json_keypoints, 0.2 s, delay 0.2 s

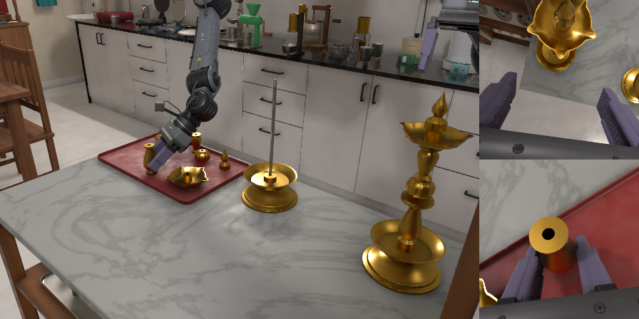R 603 -283 36, 67 -30 -68, -40 -92 0, 39. L 415 370 368, 41 4 -91, 8 -100 -1, 94. Base. Camera 1177 525 524, -68 -58 -44, -65 76 1
{"right": {"points": [522.5, -247.0, 117.5, 615.2, -255.4, 36.2, 591.3, -309.7, 36.2]}, "left": {"points": [364.9, 365.1, 476.9, 419.2, 313.0, 367.5, 409.8, 426.6, 368.1]}, "base": [0.0, 0.0, 0.000]}

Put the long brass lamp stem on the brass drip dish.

{"right": {"points": [517.2, -237.9, 154.7, 602.9, -261.6, 73.5, 595.4, -280.3, 73.6]}, "left": {"points": [365.1, 365.3, 477.2, 419.3, 313.2, 367.7, 410.0, 426.9, 368.3]}, "base": [-0.1, 0.2, 0.000]}
